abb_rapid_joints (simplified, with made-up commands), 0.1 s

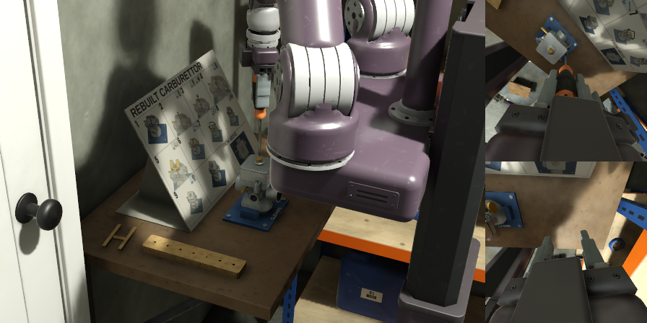R joints 42 12 68 83 0 18 -56, 287 -396 172, -1 1 -100, 22 -97 -1, 50. L joints -60 40 24 71 0 46 94, 302 -220 264, 0 1 -100, 56 -83 -1, 33. Torso joints 873. Base. Camera -191 1050 852, 34 -81 -48, -92 -40 3
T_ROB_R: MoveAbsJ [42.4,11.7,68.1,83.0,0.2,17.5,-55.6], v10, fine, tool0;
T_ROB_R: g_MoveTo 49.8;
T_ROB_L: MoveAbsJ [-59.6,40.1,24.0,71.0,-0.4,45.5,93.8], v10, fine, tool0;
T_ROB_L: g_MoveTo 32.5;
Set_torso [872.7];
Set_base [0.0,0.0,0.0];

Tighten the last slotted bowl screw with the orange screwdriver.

T_ROB_L: MoveAbsJ [-59.4,40.1,24.1,71.0,-0.3,45.0,81.1], v10, fine, tool0;
T_ROB_L: g_MoveTo 23.2;
Set_base [0.2,0.1,0.0];
